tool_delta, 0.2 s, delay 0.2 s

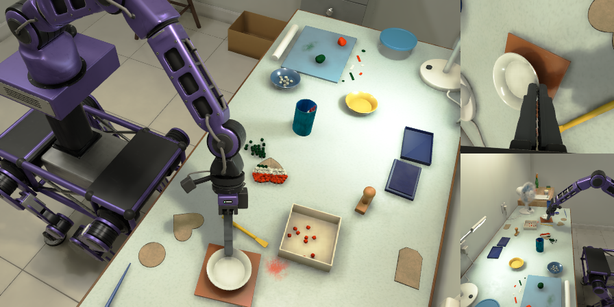R -3 790 390, 1 85 -53, -2 53 85, 2. Camera 828, 0 77 64, 100 0 0

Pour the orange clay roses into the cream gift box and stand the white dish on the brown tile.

R500503506500500500498
